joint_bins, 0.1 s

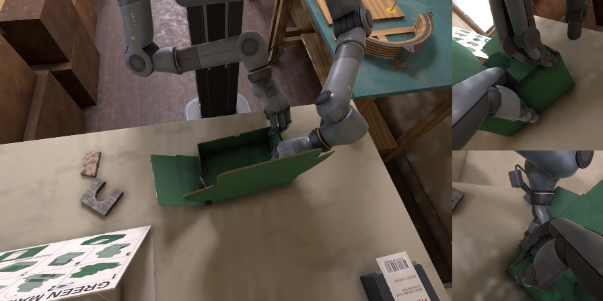R joints 17 15 -63 115 -16 -81 55, 439 82 890, 16 4 -99, 94 28 17, 39, tips 17 19 123, 26 74 124, 6 73 122, -15 75 121. L joints 30 34 -34 92 78 -73 -57, 539 87 825, 0 -7 -100, 2 100 -7, 12, tips 17 -31 127, 25 -61 127, 6 -59 129, -13 -57 121. Torso joints 677. Base. Camera 827 -145 1520, -45 10 -89, 20 98 1

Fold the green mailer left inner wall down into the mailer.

128 128 128 128 128 128 128 107 128 128 128 128 128 128 128 128 128 128 128 128 128 128 128 128 128 128 128 0 128 130 128 128 128 128 128 128 128 127 128 129 128 128 128 128
